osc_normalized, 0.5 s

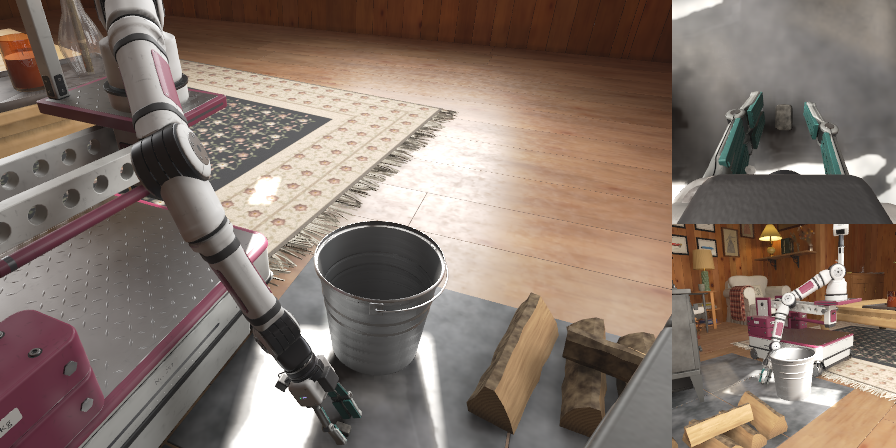R 139 -558 31, 2 -53 -85, -100 -7 1, 50. Camera -390 -778 886, 76 34 -55, 41 -91 0

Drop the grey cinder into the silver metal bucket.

[0.000, 0.006, 0.008, 0.005, -0.004, -0.008, 0.99]
